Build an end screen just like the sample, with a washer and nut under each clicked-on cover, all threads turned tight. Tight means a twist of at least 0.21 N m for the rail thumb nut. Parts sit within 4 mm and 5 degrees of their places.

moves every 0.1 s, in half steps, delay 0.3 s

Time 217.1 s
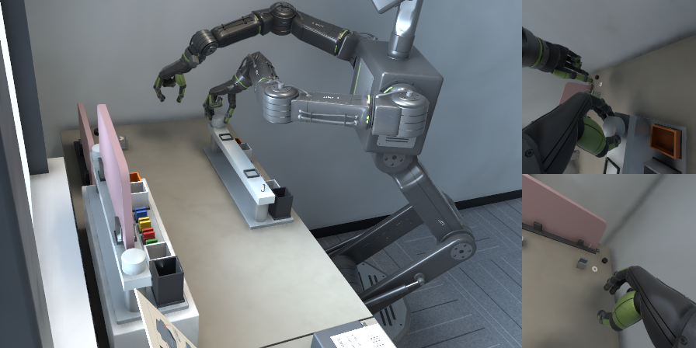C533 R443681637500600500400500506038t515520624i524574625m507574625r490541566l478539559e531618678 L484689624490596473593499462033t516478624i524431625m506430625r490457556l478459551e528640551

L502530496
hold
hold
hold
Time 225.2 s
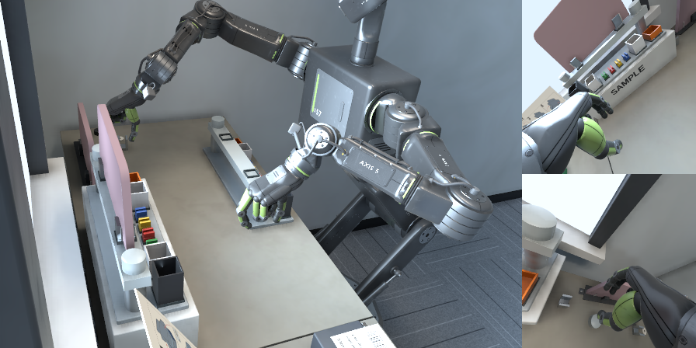C533 R423671547499600500400499494038t515520624i524574625m507574625r490541566l478539559e472609621 L517669466500600499595500531051t515486624i524420625m506420625r490459566l479461560e608635439

Rt500497500i499504501m499498499
Rt500489501i497513502m498485490
Rt500478501i495524501m498475474
Rt501473499i495525498m500474459
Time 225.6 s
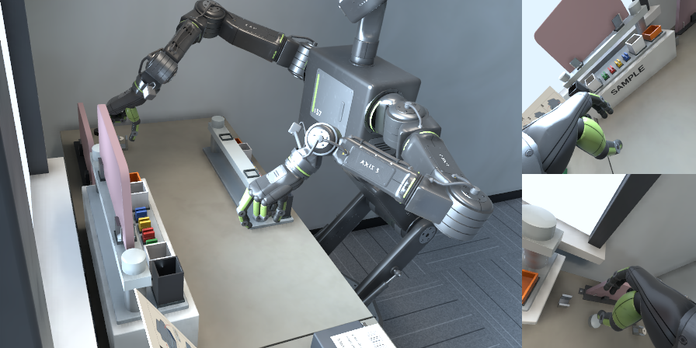C533 R423671547499600500400499494039t515520624i524574625m507573625r490541566l478539559e472608621 L517669466500600499595500531051t515486624i524420625m506420625r490459566l479461560e608635439

Rt500478497i494519496m499486464
Rm501494479
Rt500495499i497504499m501498492
Rm501500495
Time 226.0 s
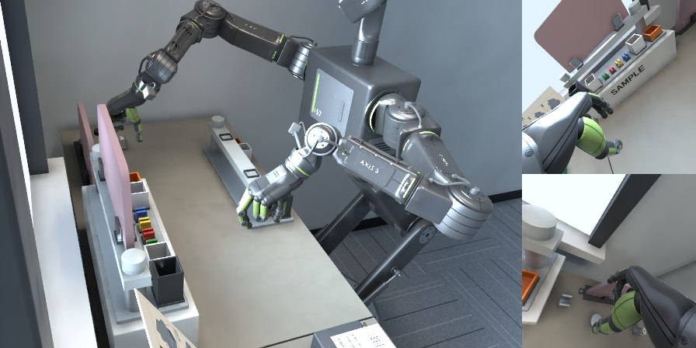C533 R423671547499600500400499494061t515496625i520599626m504546591r490541566l478539559e472609621 L517669466500600499595500531051t515486624i524420625m506420625r490459566l479461560e608635439

Rt500501501i499498501
R499504517500502500500t500516501i499483500
R491516540500506500500t500514501i499489502
R482530571500510500500t500513501i500488499
